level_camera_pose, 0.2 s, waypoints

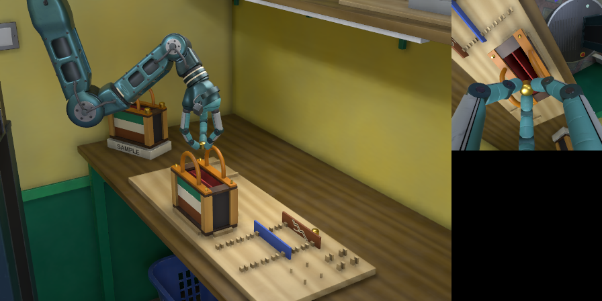R -63 565 1377, -1 100 1, -84 -1 54, 15, tips 0 -16 152, 13 8 152, -13 8 152. Base. Camera 813, 0 39 92, 100 1 0
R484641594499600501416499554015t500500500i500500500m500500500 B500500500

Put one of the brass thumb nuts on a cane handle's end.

R486645583500600500417500555001t500507497i490494495m510495495
